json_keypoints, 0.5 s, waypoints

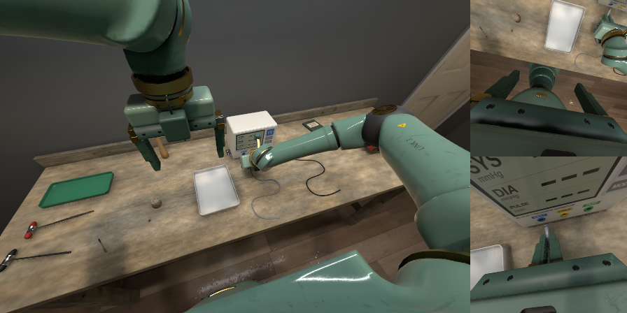R 559 -206 885, 65 1 -76, 1 -100 0, 6. L 349 7 1194, 0 0 -100, 0 -100 0, 110. Camera 129 -22 1415, 65 -19 -74, -27 -96 0
{"right": {"points": [481.3, -207.1, 976.2, 558.7, -193.1, 884.6, 559.0, -219.3, 884.6]}, "left": {"points": [348.7, 7.2, 1313.5, 348.6, -57.7, 1193.5, 348.5, 72.3, 1193.6]}}

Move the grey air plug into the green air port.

{"right": {"points": [481.2, -280.3, 975.9, 558.6, -269.4, 884.3, 558.8, -289.4, 884.3]}, "left": {"points": [348.8, 7.1, 1313.6, 348.8, -57.9, 1193.5, 348.6, 72.1, 1193.6]}}
